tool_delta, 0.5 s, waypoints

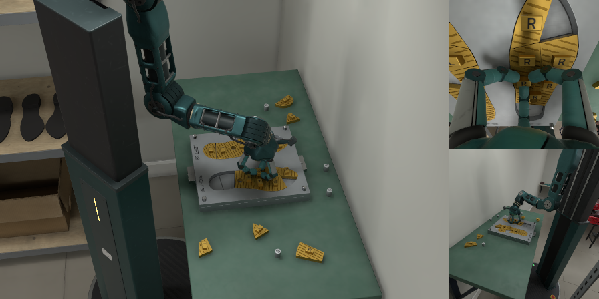R 103 1308 1234, 0 100 -1, -38 -1 -93, 16, tips 0 -17 136, 15 9 136, -12 7 136. Base. Camera 1339, 0 70 71, 100 0 0

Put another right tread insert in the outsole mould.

R500500494500500500522t500490500i509505500m488507500 B500500500
